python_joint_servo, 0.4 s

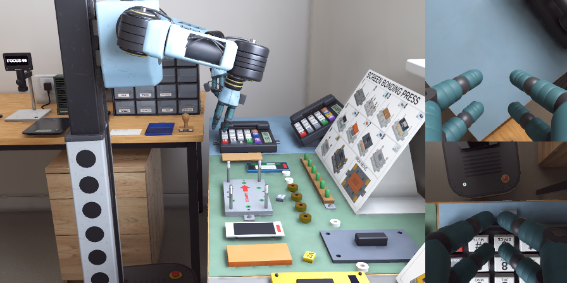R joints 75 11 -97 97 92 -81 3, 308 46 71, -31 4 -95, 13 99 0, 2, tips 19 -9 131, 19 9 131, -19 10 131, -19 -9 131. L joints 98 92 -115 132 -100 60 -97, 375 286 111, 21 -23 -95, -74 -68 0, 25, tips 19 20 131, 19 -21 131, -19 -21 131, -19 20 131. Torso joints 715. Base. Camera 110 -1344 501, 12 94 -33, 99 -13 -2
right.servo_j([1.315, 0.197, -1.692, 1.695, 1.613, -1.415, 0.045])
right.gripper.move(0.002)
right.move_thumb(0.019, -0.009, 0.131)
right.move_index(0.019, 0.009, 0.131)
right.move_middle(-0.019, 0.010, 0.131)
right.move_ring(-0.019, -0.009, 0.131)
left.servo_j([1.716, 1.611, -2.016, 2.311, -1.745, 1.043, -1.689])
left.gripper.move(0.025)
left.move_thumb(0.019, 0.020, 0.131)
left.move_index(0.019, -0.021, 0.131)
left.move_middle(-0.019, -0.021, 0.131)
left.move_ring(-0.019, 0.020, 0.131)
torso.move(0.715)
base.move(0.000, 0.000, 0.000)

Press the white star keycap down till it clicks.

right.servo_j([1.295, 0.044, -1.711, 1.512, 1.619, -1.392, 0.014])
right.move_middle(-0.019, 0.009, 0.132)
left.servo_j([1.715, 1.608, -2.016, 2.312, -1.748, 1.042, -1.684])
left.move_thumb(0.019, 0.021, 0.132)
left.move_middle(-0.019, -0.020, 0.131)
left.move_ring(-0.019, 0.021, 0.131)
